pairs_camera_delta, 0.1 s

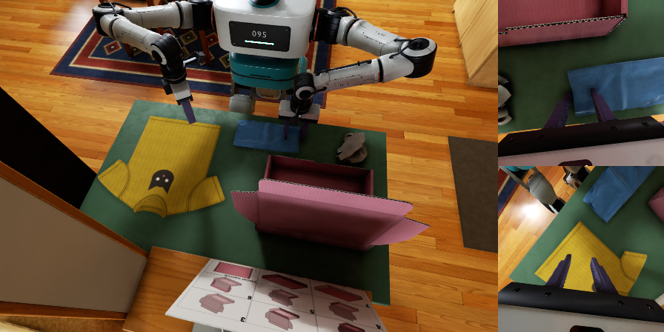R -202 -177 970, 5 49 87, 38 80 -47, 48. L 166 -109 1069, 2 48 88, -99 -14 9, 48. Base. Camera 903, -5 -49 -87

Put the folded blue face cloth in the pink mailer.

R: position x=+0 y=+0 z=+0 | L: position x=+0 y=+1 z=+2
